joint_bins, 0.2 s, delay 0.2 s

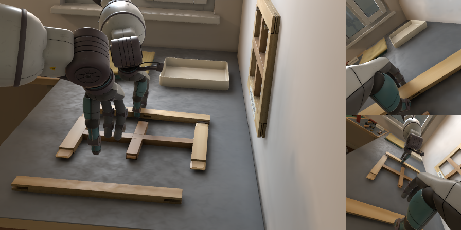R joints 62 64 -64 94 108 -62 -69, 609 -345 911, 1 1 -100, 11 99 1, 60, tips 22 18 153, 30 99 154, 6 98 154. L joints 68 29 -89 96 48 -114 163, 573 138 786, 0 0 -100, 7 -100 0, 34, tips 21 -30 153, 29 -85 155, 6 -85 154. Torso joints 546. Camera 913 -1306 1393, -14 91 -39, 98 18 5

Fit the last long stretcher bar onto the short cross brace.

127 126 128 125 128 127 124 129 128 128 128 128 128 128 128 128 128 128 128 128 128 128 128 128 41 128 128 128 128 128 128 128 128 128 128
